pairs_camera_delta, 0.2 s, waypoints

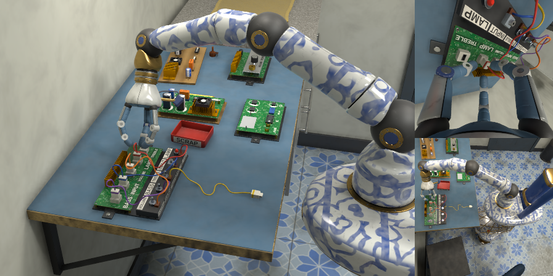R -173 10 1343, -12 99 5, -20 2 -98, 29, tips 0 -22 147, 19 11 146, -19 11 146. Base. Camera 830, 1 -83 -56

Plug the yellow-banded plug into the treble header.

position x=+6 y=-24 z=-11 rotation rx=+2.0 ry=+3.7 rz=-1.1 grip=-1 thumb thumb_x=+0 thumb_y=+0 thumb_z=+0 index index_x=+0 index_y=+0 index_z=+0 middle middle_x=+0 middle_y=+0 middle_z=+0 | base forward=+0 left=+0 turn_left=+0.0
